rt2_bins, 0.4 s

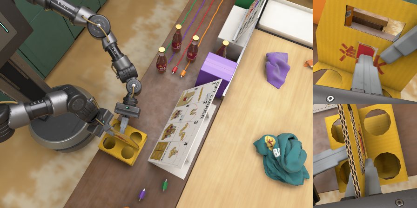R 665 -60 141, 43 -1 -90, -1 -100 1, 3. L 696 -33 125, 21 -95 -22, -98 -21 0, 0. Base. Camera 966 -214 1125, -18 34 -92, 89 45 -1

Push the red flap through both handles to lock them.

0 128 128 128 128 128 128 254 130 110 128 128 128 128 255 128 128 128
